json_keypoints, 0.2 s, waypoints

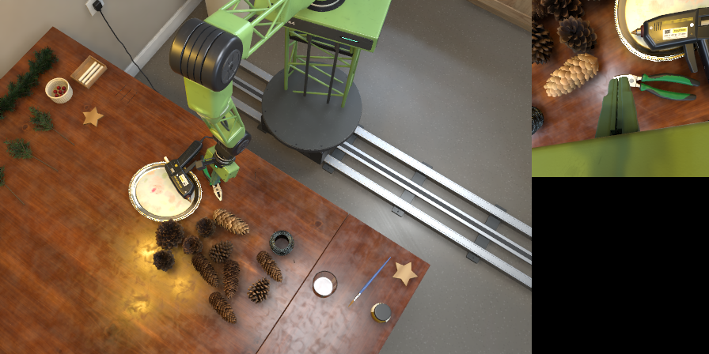R 729 -141 122, 38 -21 -90, -49 -87 0, 0. Base. Camera 1195 261 1722, -32 -14 -94, -35 94 -3
{"arm": {"points": [683.2, -115.5, 229.5, 734.1, -132.0, 121.6, 724.3, -149.5, 121.5]}, "base": [0.0, 0.0, 0.000]}

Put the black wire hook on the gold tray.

{"arm": {"points": [666.5, -105.9, 232.5, 718.6, -118.2, 124.6, 710.1, -136.7, 124.5]}, "base": [0.1, 0.0, 0.000]}
